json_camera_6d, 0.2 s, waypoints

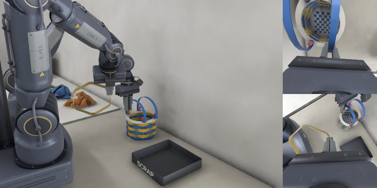R -121 -10 964, -9 63 77, 98 -7 18, 0. L -65 67 1243, 2 95 31, -79 20 -58, 12. Base. Camera 576, -1 -95 -31
{"right": {"position": [-0.121, -0.010, 0.964], "rotation": [-0.164, -0.774, 0.612, 0.982, -0.070, 0.175], "gripper": 0.000}, "left": {"position": [-0.065, 0.067, 1.243], "rotation": [0.617, 0.230, -0.753, -0.787, 0.201, -0.583], "gripper": 0.012}, "base": [0.000, 0.000, 0.000]}

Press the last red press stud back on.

{"right": {"position": [-0.121, -0.010, 0.964], "rotation": [-0.163, -0.774, 0.612, 0.982, -0.069, 0.175], "gripper": 0.000}, "left": {"position": [-0.066, 0.084, 1.248], "rotation": [0.617, 0.230, -0.753, -0.787, 0.201, -0.583], "gripper": 0.010}, "base": [0.000, 0.000, 0.000]}
